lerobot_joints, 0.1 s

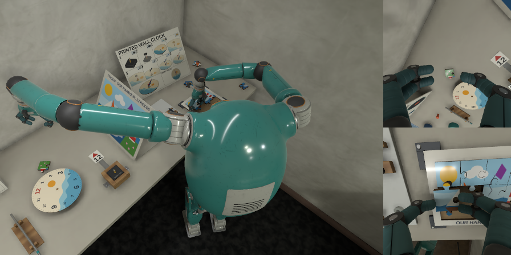R joints 87 24 -81 87 -101 79 -46, 426 43 29, 1 2 -100, 61 -79 -1, 37, tips 0 -28 130, 12 26 131, -12 26 131. L joints 61 111 -80 58 120 -72 30, 274 786 194, 6 11 -99, -33 -94 -12, 45, tips 0 32 130, 12 -31 131, -12 -31 131. Torso joints 475. Base. Camera -486 329 1077, 58 -17 -80, -20 -98 7
{"right_j1.pos": 86.9, "right_j2.pos": 23.6, "right_j3.pos": -80.5, "right_j4.pos": 86.9, "right_j5.pos": -101.2, "right_j6.pos": 79.1, "right_j7.pos": -45.8, "right_grip.pos": 30, "right_thumb_x.pos": 0.0, "right_thumb_y.pos": -27.9, "right_thumb_z.pos": 129.7, "right_index_x.pos": 11.5, "right_index_y.pos": 26.4, "right_index_z.pos": 130.6, "right_middle_x.pos": -11.5, "right_middle_y.pos": 26.4, "right_middle_z.pos": 130.7, "left_j1.pos": 60.8, "left_j2.pos": 111.3, "left_j3.pos": -80.1, "left_j4.pos": 57.7, "left_j5.pos": 119.9, "left_j6.pos": -71.6, "left_j7.pos": 30.1, "left_grip.pos": 36, "left_thumb_x.pos": 0.0, "left_thumb_y.pos": 31.6, "left_thumb_z.pos": 129.7, "left_index_x.pos": 11.5, "left_index_y.pos": -30.6, "left_index_z.pos": 131.0, "left_middle_x.pos": -11.5, "left_middle_y.pos": -30.6, "left_middle_z.pos": 131.0, "t1.pos": 475.3, "forward.pos": 0.0, "left.pos": 0.0, "turn_left.pos": 0.0}

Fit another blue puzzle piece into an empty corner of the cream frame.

{"right_j1.pos": 86.9, "right_j2.pos": 23.5, "right_j3.pos": -80.6, "right_j4.pos": 86.9, "right_j5.pos": -101.2, "right_j6.pos": 79.1, "right_j7.pos": -45.8, "right_grip.pos": 18, "right_thumb_x.pos": 0.0, "right_thumb_y.pos": -22.8, "right_thumb_z.pos": 127.4, "right_index_x.pos": 11.5, "right_index_y.pos": 21.8, "right_index_z.pos": 129.2, "right_middle_x.pos": -11.5, "right_middle_y.pos": 21.8, "right_middle_z.pos": 129.3, "left_j1.pos": 53.8, "left_j2.pos": 108.2, "left_j3.pos": -87.1, "left_j4.pos": 50.0, "left_j5.pos": 132.7, "left_j6.pos": -68.7, "left_j7.pos": 24.8, "left_grip.pos": 36, "left_thumb_x.pos": 0.0, "left_thumb_y.pos": 31.8, "left_thumb_z.pos": 129.7, "left_index_x.pos": 11.5, "left_index_y.pos": -30.8, "left_index_z.pos": 131.0, "left_middle_x.pos": -11.5, "left_middle_y.pos": -30.8, "left_middle_z.pos": 131.0, "t1.pos": 475.2, "forward.pos": -0.1, "left.pos": 0.1, "turn_left.pos": 0.0}
